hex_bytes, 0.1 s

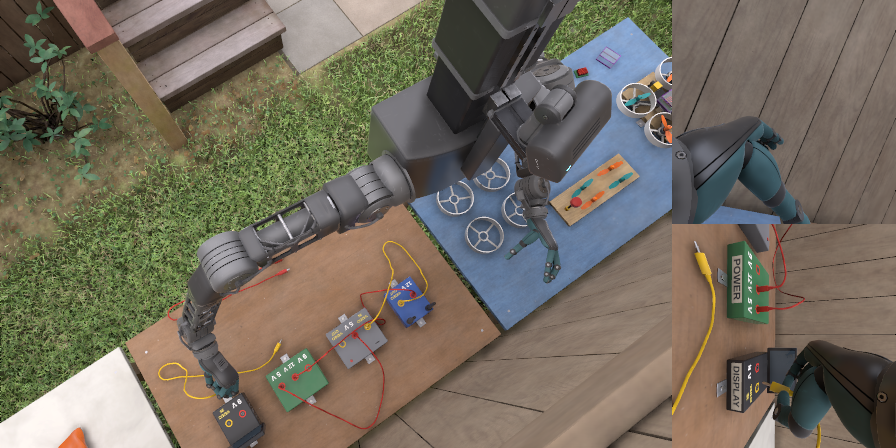R -342 1409 -68, -30 64 -71, 90 -6 -44, 0, tips 19 36 106, 19 57 108, 7 46 62, -10 43 56. L 502 1338 267, -48 40 -78, -71 34 61, 96, tips 15 12 123, 21 -106 124, 4 -106 125, -13 -107 122. Base. Camera 1530, -2 96 28, 100 2 0

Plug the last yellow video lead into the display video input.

7CE85E8B484774A804FF480181A7E680D7E67E6800800800800800800800800800800800800000800800800800800800800800800800800800800800800
